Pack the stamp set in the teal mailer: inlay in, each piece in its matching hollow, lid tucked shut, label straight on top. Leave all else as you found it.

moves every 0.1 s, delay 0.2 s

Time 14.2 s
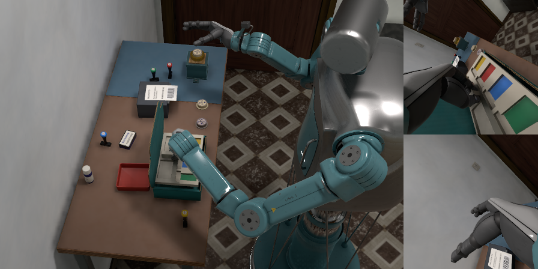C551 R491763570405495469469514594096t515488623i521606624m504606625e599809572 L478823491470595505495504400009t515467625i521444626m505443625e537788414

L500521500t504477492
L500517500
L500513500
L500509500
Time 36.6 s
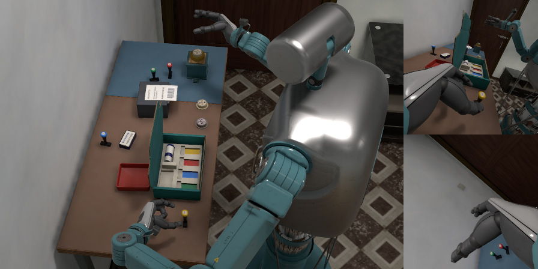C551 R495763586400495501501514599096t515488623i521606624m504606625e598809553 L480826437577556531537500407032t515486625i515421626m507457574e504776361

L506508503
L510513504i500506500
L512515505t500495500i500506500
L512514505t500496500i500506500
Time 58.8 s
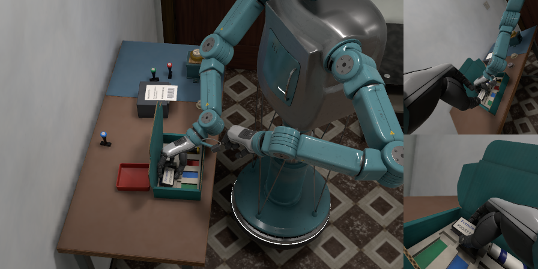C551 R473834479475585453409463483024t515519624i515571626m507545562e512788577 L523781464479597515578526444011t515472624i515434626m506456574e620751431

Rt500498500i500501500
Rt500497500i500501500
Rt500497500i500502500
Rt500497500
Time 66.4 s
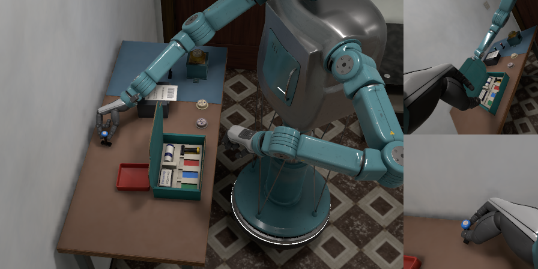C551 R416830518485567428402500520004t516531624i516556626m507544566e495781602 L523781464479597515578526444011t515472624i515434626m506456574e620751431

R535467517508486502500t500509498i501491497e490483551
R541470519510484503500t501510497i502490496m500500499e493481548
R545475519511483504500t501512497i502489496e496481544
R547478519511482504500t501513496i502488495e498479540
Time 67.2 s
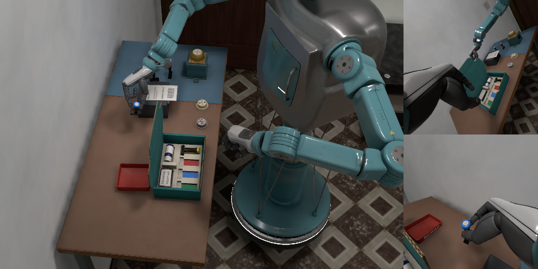C551 R449808534503584446403489477003t516532624i516555625m507545563e491767638 L523781464478597515578526444011t515472624i515434626m506456574e620751431

R547490505516482510500e496485504
R542495498518482511500e491486490
R536500488519483511500
R531504478519484512500
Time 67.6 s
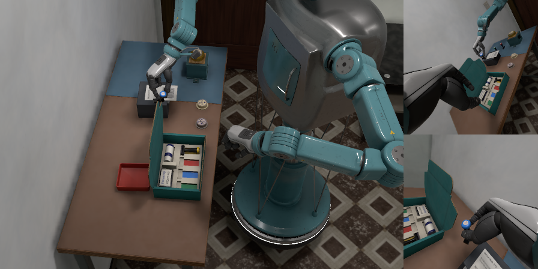C551 R469803539502594467415484449003t516532624i516555625m507545563e489761640 L523781464479597515578526444011t515472624i515434626m506456574e620751431

R525509468518484512500
R520513460517484512500
R517516454515483512500e495497438
R515517450513481512500e500495440
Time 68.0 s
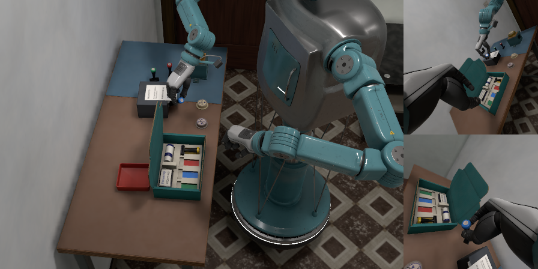C551 R481806529489599493433487427003t516532624i516555625m507545563e485760619 L523781464479597515578526444011t515472624i515434626m506456574e620751431

R513518449512480511500
R512519449510480511500
R511521449508479511500
R510522450506480510500
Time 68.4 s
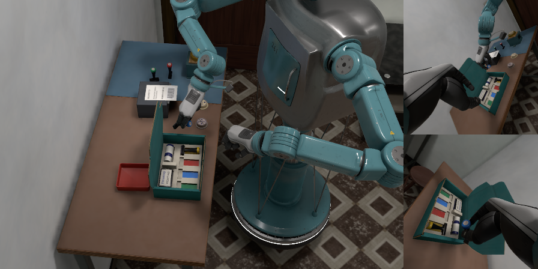C551 R487813509471596507458494409003t516532624i516555625m507545563e487759594 L523781464479597515578526444011t515472624i515434626m506456574e620751431

R509525454505481509500
R508527460504483508500e523516468
R506526473502488505500e520523482
R503521486500494503500e514523493
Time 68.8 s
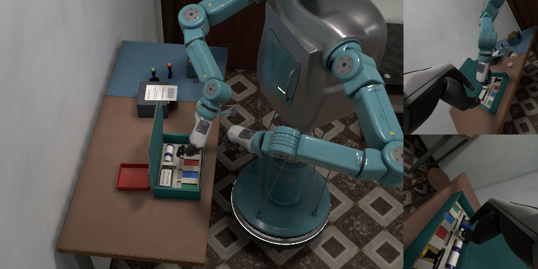C551 R491823488455589506487499401003t516532624i516555625m507545563e496763576 L523781464479597515578526444011t515472624i515434626m506456574e620751431

R500512496e507515499
R500505499
R500501500
hold
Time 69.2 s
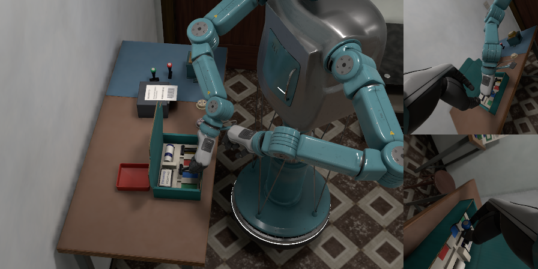C551 R492830482451587503495500400003t516532624i516555625m507545563e500769574 L523781464479597515578526444011t515472624i515434626m506456574e620751431

R499500500500500499500
R497504501503499497500e502503499
R495507501506499495500e505505497
R496511501506499495500e506505495
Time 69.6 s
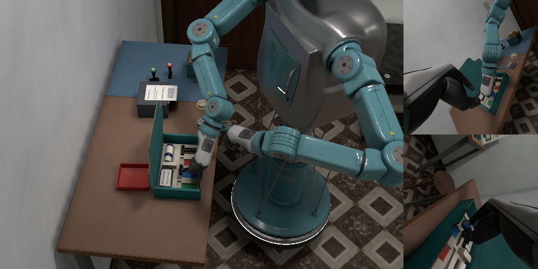C551 R492830482452588503495501400003t516532624i516555625m507545563e501770574 L523781464479597515578526444011t515472624i515434626m506456574e620751431

R497512501504500497500e506504495
R498510501e505506498
R500506500e504507499
R500504500e503505500
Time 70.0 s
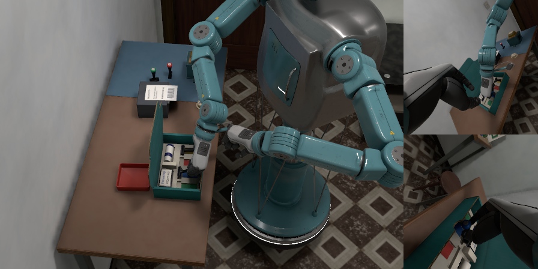C551 R490835483457590509496509400003t516532624i516555625m507545563e503772573 L523781464479597515578526444011t515472624i515434626m506456574e620751431

Re501502500
hold
hold
R500499500t500509497i501491497
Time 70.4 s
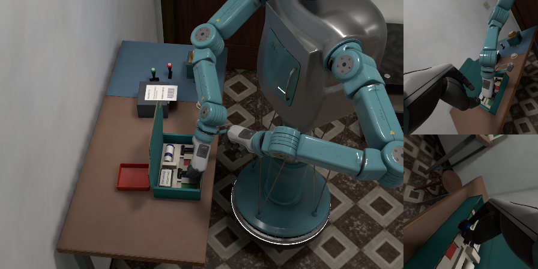C551 R490836483457590509496508400003t516532624i516555625m507545563e504773573 L523781464479597515578526444011t515472624i515434626m506456574e620751431

Rt500503499i500497499
Rt500499500i500501500
Rt500499500i500501500
Rt500498500i500502500
Rt500498500i500502500
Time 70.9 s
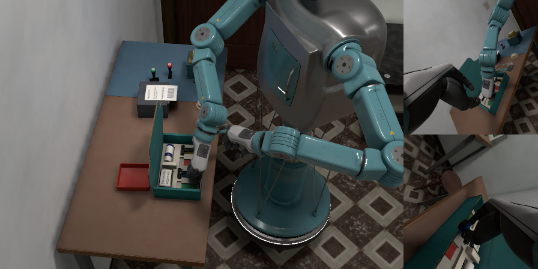C551 R490836483457590509496508400006t515530624i516557625m507545563e504773573 L523781464479597515578526444011t515472624i515434626m506456574e620751431

Rt500496500i499504500
Rt500498500i499505500m500500502
Rt500500501i499505500
Rt500502500i500504500m500499507
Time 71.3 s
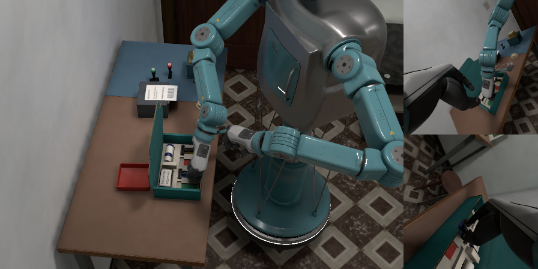C551 R490836483457590509496508400011t515527624i515561625m507545563e504773573 L523781464479597515578526444011t515472624i515434626m506456574e620751431

Rm500499504
Rt500501500m500498505
R500499500m500499504
R501492500
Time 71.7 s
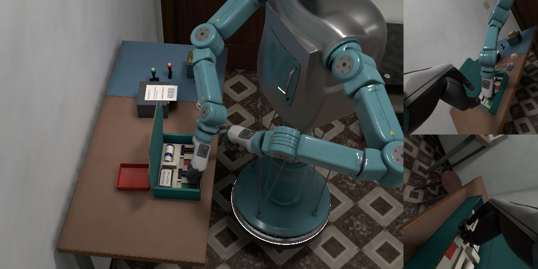C551 R490836483457590509496508400010t515529624i515565625m507543569e504773573 L523781464479597515578526444011t515472624i515434626m506456574e620751431

R502485499
R504480499m499500502
R505478499m499501502
R505479500
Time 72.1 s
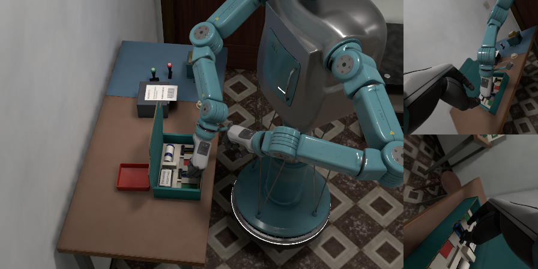C551 R491831483457590509496508400010t515529625i515565625m507542572e502771573 L523781464479597515578526444011t515472624i515434626m506456574e620751431

R504483500m500501501
R502491500
R500497499
hold
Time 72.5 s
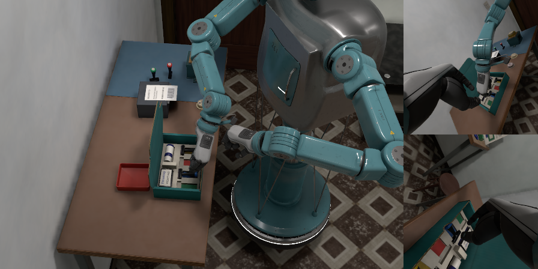C551 R493824483457590509496508400010t515529625i516565625m506543574e501769573 L523781464479597515578526444011t515472624i515434626m506456574e620751431

R500500500
R500499502t500497500i500503500
R501494507500500498500t500492500i500508500
R502489514499500496500t500487500i500513500
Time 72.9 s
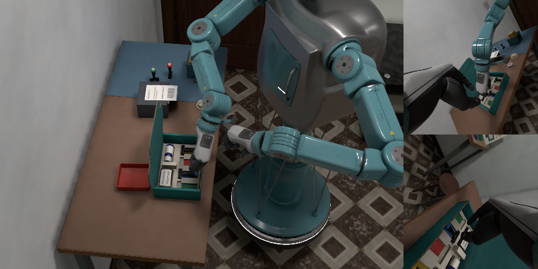C551 R493823483457590509496508400011t515528625i516566625m506544574e501768573 L523781464479597515578526444011t515472624i515434626m506456574e620751431

R499488529498500492500t500489500i499511500
R494489542496500489500t500493500e476499548
R491492550496500487500e477500557
R489494552496500486500i500501500e482501561
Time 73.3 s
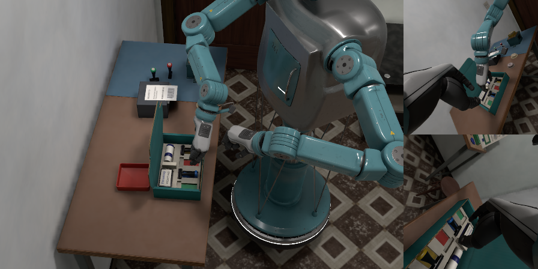C551 R492819494467594506497505400030t515516625i515578625m506544574e493768586 L523781464478597515578526444011t515472624i515434626m506456574e620751431

R489497553496500485500e488501562
R488498553496500485500e493498562
R488498553496500484500
R487498553497500483500
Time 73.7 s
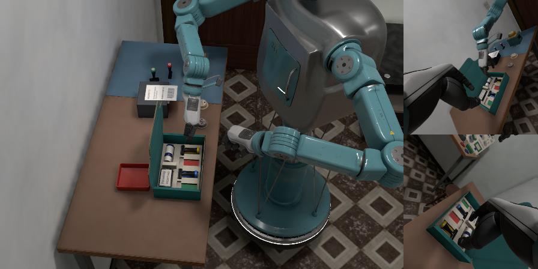C551 R488817516487599500497500400032t515514625i515579625m506544574e487768612 L523781464478597515578526444011t515472624i515434626m506456574e620751431

R486499553498500482500
R486499552498500481500
R484500551499500482500
R483499550500500484500
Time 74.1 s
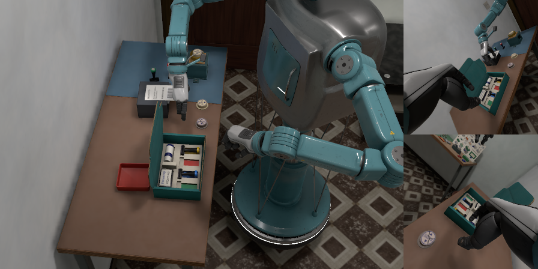C551 R483816539513599496497496400032t515514625i515579625m506544574e489766635 L523781464478597515578526444011t515472624i515434626m506456574e620751431

R482500550500500485500
R481500550500501486500
R481500549501501487500
R481501549501501488500e506494514
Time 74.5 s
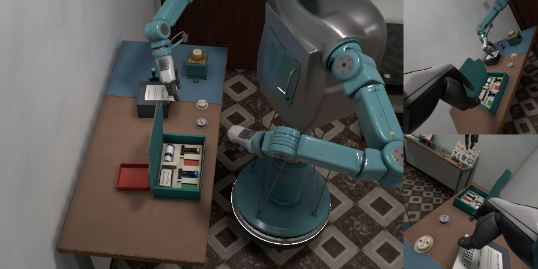C551 R476816560534594495495497400032t515514625i515579625m506544574e494765648 L523781464478597515578526444011t515472624i515434626m506456574e620751431

R480501549501501489500
R480502549500502490500
R481504549500502490500
R482507549501502490500
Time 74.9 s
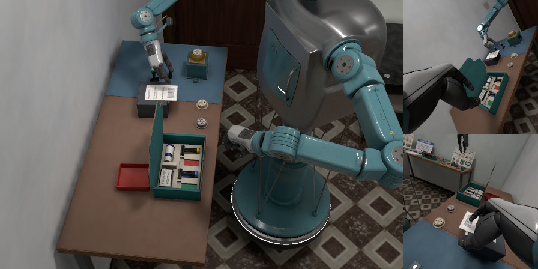C551 R468816581549587495493498400032t515514625i515579625m506544574e497763653 L523781464478597515578526444011t515472624i515434626m506456574e620751431

R484510546501501491500
R488514541500501492500
R494516528501501494500
R500516515501501497500
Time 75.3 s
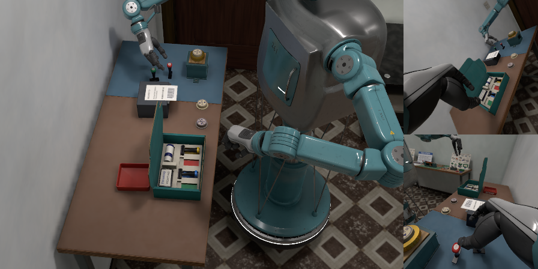C551 R461820601560580493490499401032t515514625i515579625m506544574e496765651 L523781464479597515578526444011t515472624i515434626m506456574e620751431

R502511505501500499500
R501504501
hold
hold
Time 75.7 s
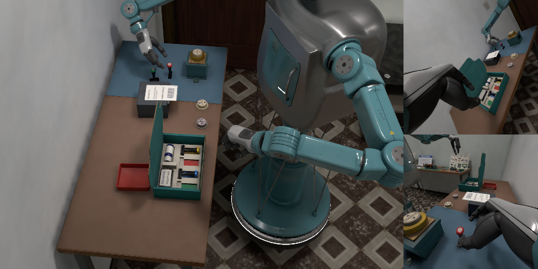C551 R461824605563578493489500401032t515514625i515579625m506544574e496767649 L523781464479597515578526444011t515472624i515434626m506456574e620751431

R504507499t500503500i500497500
R508513499t500506500i500495500
R510517499i500495500
R509517499t500505500i500494500e503503502
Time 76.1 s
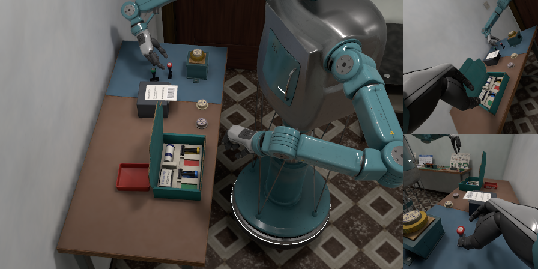C551 R463827605563578493489500401028t515517625i515577626m506544574e497768649 L523781464479597515578526444011t515472624i515434626m506456574e620751431

R508514499t500505500i500494500
R505509500t500505500i500494500
R503506500t500505500i500494500
Rt500505500i500494500
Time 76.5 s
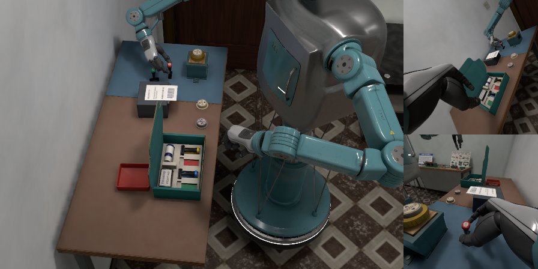C551 R466833605563578493489500401019t515523625i515570626m506544574e498769650 L523781464479597515578526444011t515472624i515434626m506456574e620751431

Rt500505500i500494500
Rt500505500i500494500
Rt500505500i501494500
Rt500505500i501494500
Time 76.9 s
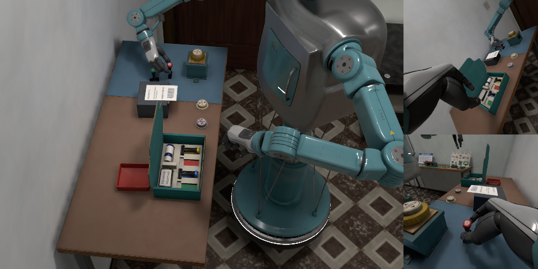C551 R467833605562578493489500401009t515529625i515563626m506544574e498770650 L523781464479597515578526444011t515472624i515434626m506456574e620751431

Rt500506500i501494500
Rt499504500
Rt500505498i501494498
Rt501510496i502489495m500500497
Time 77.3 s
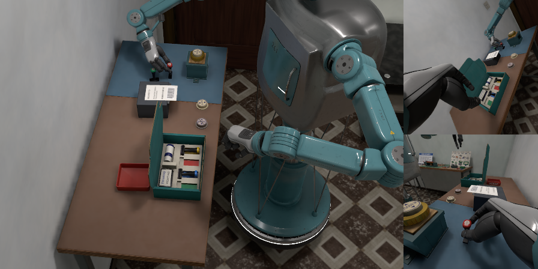C551 R467833605562578493489500401003t515533625i516558627m506544574e498770650 L523781464479597515578526444011t515472624i515434626m506456574e620751431

Rt501514495i502486494
Rm500500497
Rt501512497i501490497m500500497
Rt501508498i501494498m500500497
